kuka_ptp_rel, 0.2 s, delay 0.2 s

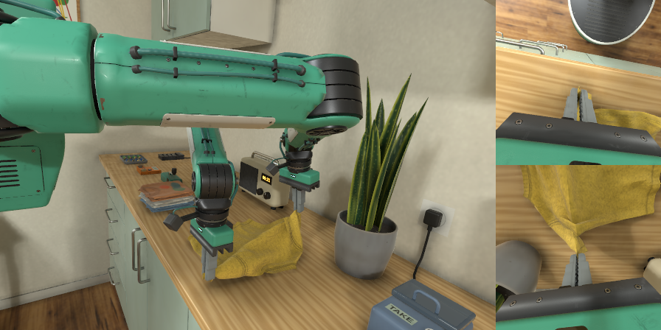R joints 92 16 -111 71 -90 65 -131, 725 -68 114, 17 1 -99, -14 99 -2, 2. L joints 90 -8 -117 97 86 -63 106, 398 -147 45, 0 0 -100, 0 100 0, 5. Torso joints 729. Camera 135 -647 436, 55 80 -25, 83 -55 8

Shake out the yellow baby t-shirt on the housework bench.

R: PTP_REL {A1 0.23, A2 0.12, A3 0.05, A4 0.26, A5 -0.21, A6 -0.05, A7 0.20}
R: GRIP(0.0)
L: GRIP(6.8)
